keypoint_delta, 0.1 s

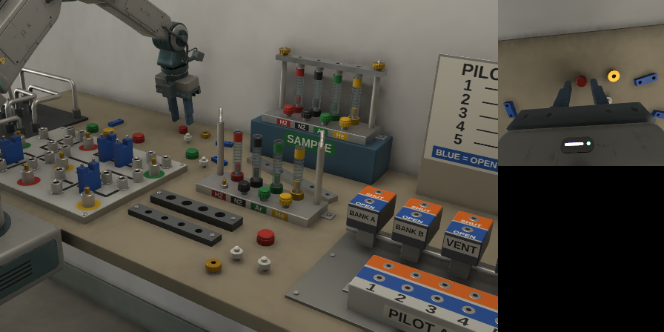R -163 477 1389, 10 98 14, 84 0 -55, 37. Base. Camera 1369, 1 40 92, 100 -3 0

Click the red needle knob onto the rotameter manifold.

R500504500 B500500500
